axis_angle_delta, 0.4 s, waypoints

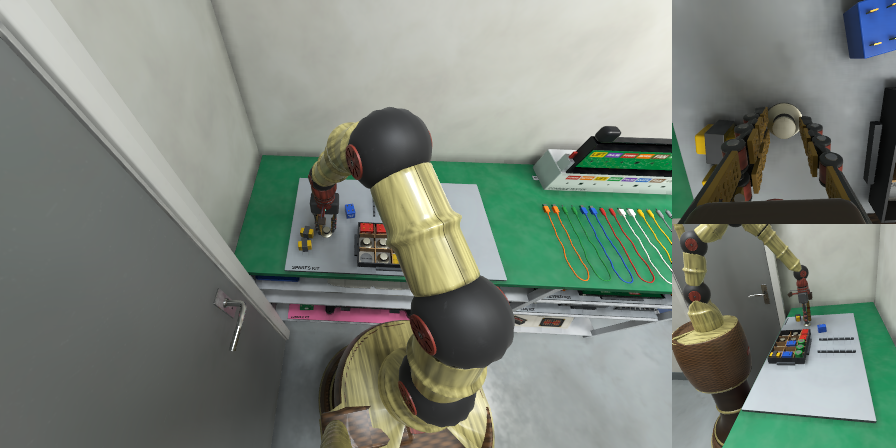R 568 131 900, 0 -1 -100, -21 -98 0, 34. Base. Camera 47 182 1735, 53 -9 -84, -16 -99 0

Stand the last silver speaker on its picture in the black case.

position: 0.0 0.0 0.0; rotation: 0.57 0.78 -0.25 0.4; gripper: 1.9
base: 0.0 0.1 0.0
